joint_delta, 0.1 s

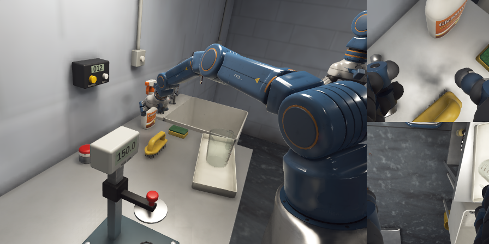R joints -29 38 8 89 -23 67 -43, 443 62 428, 0 0 -100, 0 100 0, 115, tips 0 -72 116, 15 70 117, -15 70 117. L joints 41 68 -31 41 25 25 75, 497 741 168, 34 44 -83, 74 -67 -5, 61, tips 0 42 116, 15 -41 117, -15 -41 117. Torso joints 416. Camera -395 284 592, 86 29 -42, 38 -92 15

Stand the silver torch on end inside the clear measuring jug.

L493516440533508470592500t500500500i500500500m500500500
